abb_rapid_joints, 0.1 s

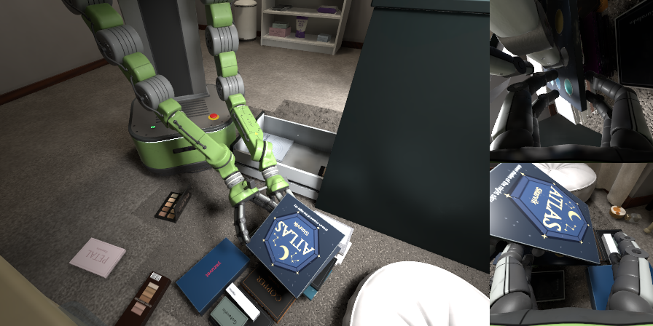R joints -37 36 -7 39 118 20 -37, 666 167 163, 81 30 -51, 41 -91 11, 126, tips 18 -74 147, 18 74 147, -18 74 147, -18 -74 147. L joints 9 4 2 66 9 -14 -2, 632 276 113, 85 11 -52, -51 -7 -86, 40, tips 19 28 146, 18 -28 147, -18 -28 147, -18 28 147. Torso joints 121. Camera 1030 16 783, -71 20 -67, 28 96 -2
T_ROB_R: MoveAbsJ [-37.0,35.9,-6.9,38.8,117.5,19.6,-37.1], vmax, fine, tool0;
T_ROB_R: g_MoveTo 126.1;
T_ROB_R: Set_thumb [18.4,-73.9,146.8];
T_ROB_R: Set_index [18.4,73.8,146.7];
T_ROB_R: Set_middle [-18.4,73.7,146.7];
T_ROB_R: Set_ring [-18.4,-74.2,146.6];
T_ROB_L: MoveAbsJ [8.6,4.1,1.7,65.7,8.7,-14.4,-2.0], vmax, fine, tool0;
T_ROB_L: g_MoveTo 39.7;
T_ROB_L: Set_thumb [18.7,27.6,146.4];
T_ROB_L: Set_index [18.4,-28.2,147.0];
T_ROB_L: Set_middle [-18.4,-28.0,146.8];
T_ROB_L: Set_ring [-18.4,27.9,146.8];
Set_torso [121.1];

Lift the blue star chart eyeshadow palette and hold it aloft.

T_ROB_R: MoveAbsJ [-37.1,35.9,-6.9,38.7,117.6,19.6,-37.1], vmax, fine, tool0;
T_ROB_R: Set_thumb [18.4,-73.8,146.7];
T_ROB_R: Set_index [18.4,73.6,146.7];
T_ROB_R: Set_middle [-18.4,73.6,146.7];
T_ROB_R: Set_ring [-18.4,-75.0,146.0];
T_ROB_L: g_MoveTo 25.6;
T_ROB_L: Set_thumb [18.7,16.6,146.4];
T_ROB_L: Set_index [18.4,-18.2,147.0];
T_ROB_L: Set_middle [-18.4,-16.0,146.8];
T_ROB_L: Set_ring [-18.4,15.9,146.8];
